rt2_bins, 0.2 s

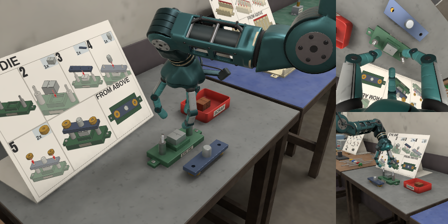R 443 126 108, 7 2 -100, -32 95 0, 55, tips 0 -36 153, 31 18 153, -31 18 152. Base. Camera -129 558 549, 70 -49 -52, -57 -82 0

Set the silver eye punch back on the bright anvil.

0 120 126 127 125 133 156 159 128 128 128 128 128 128 128 128 128 128 128 128
